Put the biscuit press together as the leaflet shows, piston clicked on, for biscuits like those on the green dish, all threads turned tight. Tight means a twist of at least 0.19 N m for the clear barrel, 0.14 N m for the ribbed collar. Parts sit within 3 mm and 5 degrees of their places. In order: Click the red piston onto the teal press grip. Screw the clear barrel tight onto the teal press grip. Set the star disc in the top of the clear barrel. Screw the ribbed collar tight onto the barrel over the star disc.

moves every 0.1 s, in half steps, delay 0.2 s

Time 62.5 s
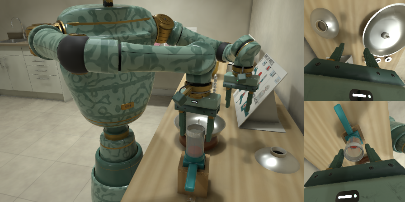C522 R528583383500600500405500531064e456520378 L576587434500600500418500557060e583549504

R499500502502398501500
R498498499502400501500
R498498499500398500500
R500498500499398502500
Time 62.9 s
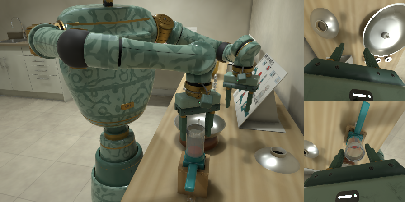C522 R528583383500600500410500457064e457517378 L576587434500600500418500557060e583549504

R500500500501398503500
R500500500502398501500
R498500499502398501500
R498498499502398501500
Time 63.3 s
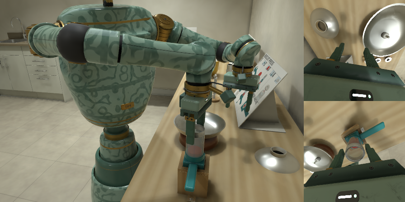C522 R528583383500600500455499411064e457515379 L576587434500600500418500557060e583549504

R500498500502398501500
R500498500500398500500
R500498500500398500500
R499498502501398503500
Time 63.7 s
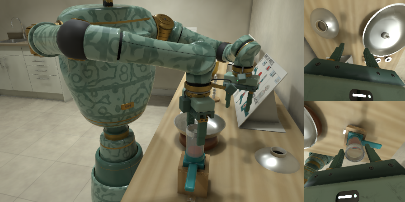C522 R528583383500600500538500408064e457513379 L576587434500600500418500557060e583549504

R500500500501406503500
R500500500500424500500
R499498502500450500500
R497498501500476500500
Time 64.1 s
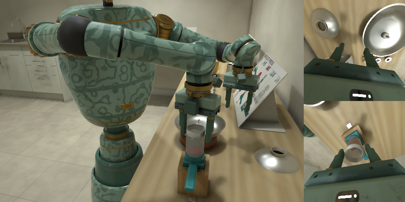C522 R528583383500600500589500455064e458512380 L576587434500600500418500557060e583549504

hold
R500500500
R500500500500502500478e503508499
hold
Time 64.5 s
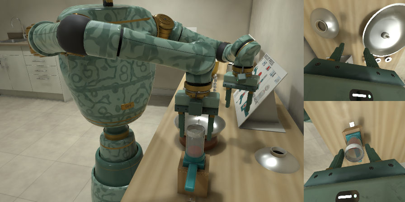C522 R528583383500600500596500470064e458511380 L576587434500600500418500557060e583549504

R499500502500500500500
hold
hold
hold
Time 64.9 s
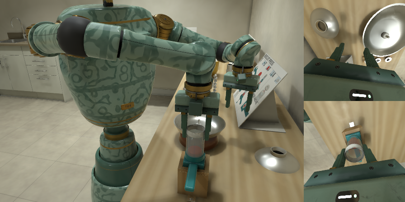C522 R528583383500600500595500470050e458512380 L576587434500600500418500557060e583549504

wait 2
R499498502500526500500
R499500502500554500500
R498500499500576500500
R497500501499590497500
R497500501499600497500
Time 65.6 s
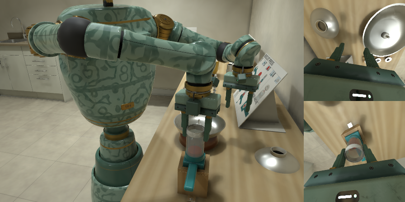C522 R528583383500600500584500446050e458513380 L576587434500600500418500557060e583549504

R497500501498602499500
R499500502500600500500
R499500502498600499500
R499500502498602499500
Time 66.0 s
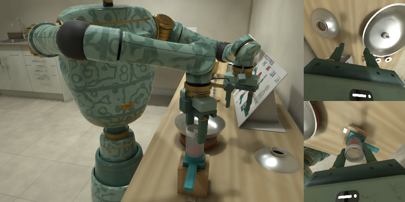C522 R528583383500600500526500403050e457514379 L576587434500600500418500557060e583549504

R497502501498602499500
R497502501498600499500
R497502501498602499500
R497502501498602499500e499520497
